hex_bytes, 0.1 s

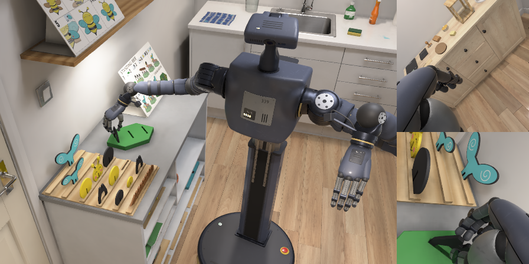R -396 1136 1530, -5 100 -2, -79 -5 -61, 19, tips 15 29 125, 21 64 126, 4 64 125, -13 65 122, -27 67 109. L 410 766 761, 0 100 0, 46 0 89, 96, tips 15 12 123, 21 -106 124, 4 -106 125, -13 -107 122, -28 -104 102. Base. Camera 1223, 1 60 80, 100 -2 0

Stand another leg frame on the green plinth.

88C8137578037FA871CBD800800800800800800800800800800800800800800800800800800800800800000800800800800800800800800800800800800800800800800800800
